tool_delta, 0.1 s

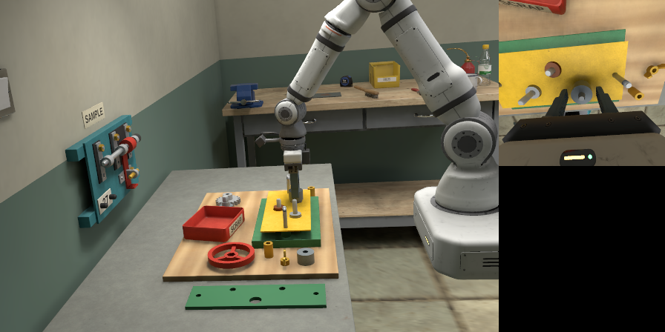R 89 495 1386, 0 100 0, 10 0 99, 54. Base. Camera 589, -2 29 96, 100 8 0

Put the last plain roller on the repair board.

R500500508500500500500 B500500500
